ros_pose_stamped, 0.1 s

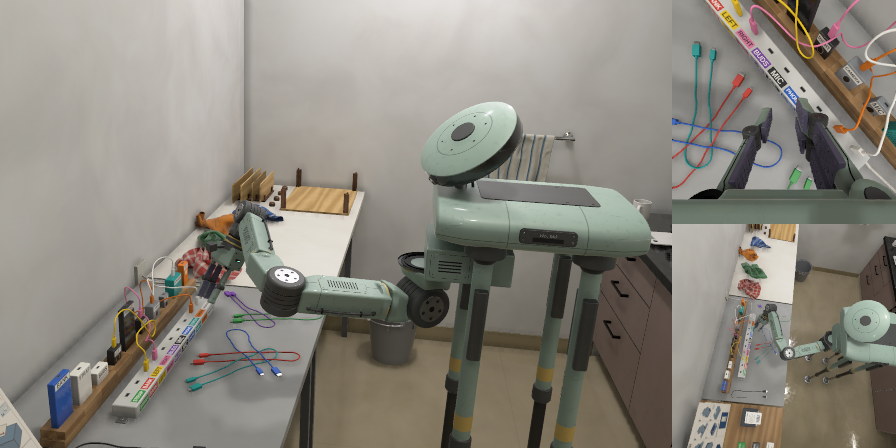R 804 -86 959, 38 34 -86, 76 -64 8, 30. Base. Camera 281 1556 1734, 10 -94 -31, -99 -12 4
pose: {position: {x: 0.8040, y: -0.0859, z: 0.9589}, orientation: {x: -0.870, y: -0.416, z: -0.253, w: 0.076}}
gripper: {position: 0.0303}
base: {forward: 0.0000, left: 0.0000, turn_left: 0.000}

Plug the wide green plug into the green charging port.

pose: {position: {x: 0.7903, y: -0.1148, z: 0.9539}, orientation: {x: -0.855, y: -0.474, z: -0.203, w: 0.058}}
